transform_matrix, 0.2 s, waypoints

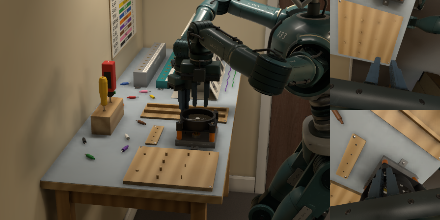R 438 -4 85, 0 0 -100, -70 -72 0, 8. L 348 281 218, 0 0 -100, -100 -1 0, 21. Base. Camera 181 1768 809, 17 -91 -38, -98 -18 -1
right matrix: 0.717 -0.698 -0.003 0.438 -0.698 -0.717 -0.004 -0.004 0.000 0.004 -1.000 0.085; gripper: 0.008
left matrix: 0.014 -1.000 -0.003 0.348 -1.000 -0.014 -0.003 0.281 0.003 0.003 -1.000 0.218; gripper: 0.021
base: 0.000 0.000 0.000

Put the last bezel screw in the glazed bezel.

right matrix: 0.717 -0.697 -0.003 0.437 -0.697 -0.717 -0.002 -0.004 0.000 0.004 -1.000 0.086; gripper: 0.000
